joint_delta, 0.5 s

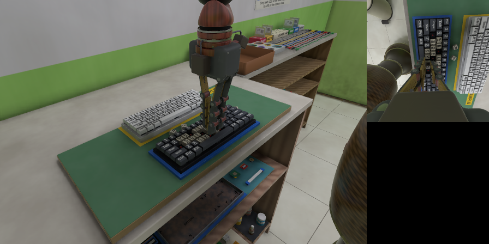R joints -42 10 38 103 -1 28 -57, 380 319 83, 0 -1 -100, 98 18 0, 14. Torso joints 257. Camera 45 595 364, 72 -43 -54, -53 -85 -3

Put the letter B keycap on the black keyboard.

R502509508498510482491499
